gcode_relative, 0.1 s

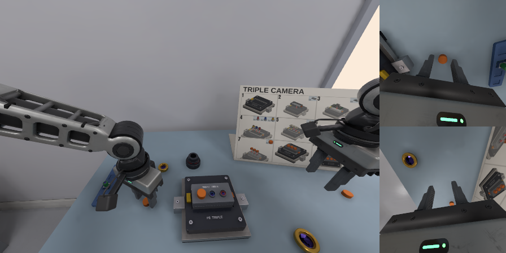R 298 -366 111, 1 0 -100, 100 -7 1, 42. L 346 90 24, 0 0 -100, 55 83 0, 42. Base. Camera 129 -11 385, 85 -10 -52, -12 -99 0

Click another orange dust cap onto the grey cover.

T2 G91 G1 X-0.7 Y-0.2 Z-1.7
